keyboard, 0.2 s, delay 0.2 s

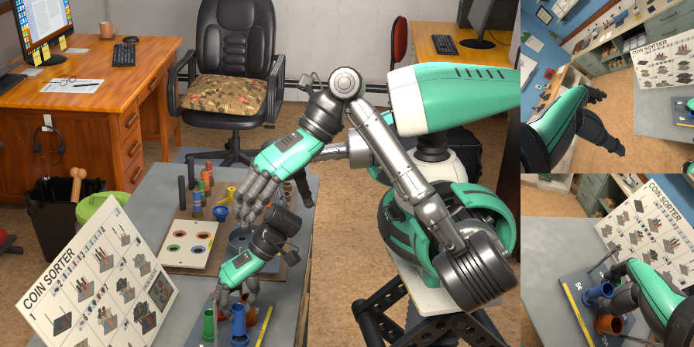R -40 871 1071, 1 100 0, -94 0 -34, 24, tips 15 27 124, 24 66 125, 6 66 125, -10 42 56, -22 42 51. L 27 496 862, 0 100 1, 93 0 37, 96, tips 15 12 123, 21 -106 124, 4 -106 125, -13 -107 122, -28 -104 102. Base. Camera 977, 0 45 89, 100 -1 0

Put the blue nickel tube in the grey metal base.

R> d1 f5 x14
